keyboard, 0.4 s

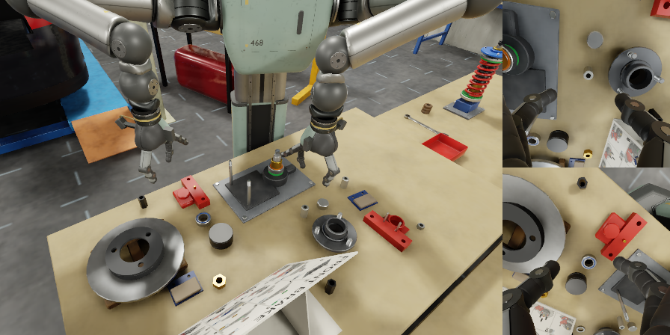R -229 516 570, -1 100 1, 28 -1 96, 63, tips 0 -41 145, 23 103 129, 0 40 146, -23 103 129. L 177 539 581, 2 100 1, 61 -1 -80, 68, tips 0 43 145, 23 -100 132, 0 -42 147, -23 -100 132. Base. Camera 707, 1 67 74, 100 -1 0

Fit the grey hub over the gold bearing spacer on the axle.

L> d47 f38 s72 k1 q19 z2 index 0 0 1 ring 0 0 1
